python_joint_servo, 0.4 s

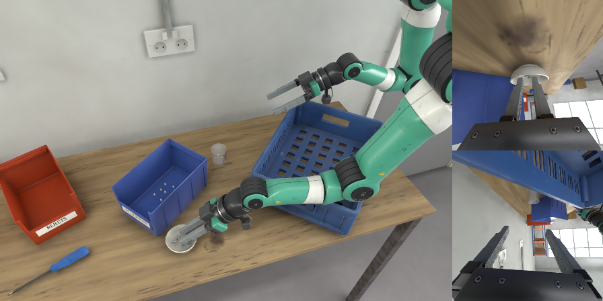R joints -23 -26 140 0 -51 9, 317 -64 198, 83 35 -44, -33 94 13, 80. L joints 15 13 76 -4 -41 5, 492 347 34, 70 24 -67, -32 95 1, 18. Torso joints 328. Base. Camera 279 761 825, 16 -68 -72, -98 -22 0
right.servo_j([-0.407, -0.448, 2.452, -0.008, -0.887, 0.151])
right.gripper.move(0.080)
left.servo_j([0.270, 0.219, 1.330, -0.067, -0.714, 0.081])
left.gripper.move(0.018)
torso.move(0.328)
base.move(0.000, 0.000, 0.000)

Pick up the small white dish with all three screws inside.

left.servo_j([0.143, 0.187, 1.463, -0.274, -0.776, 0.067])
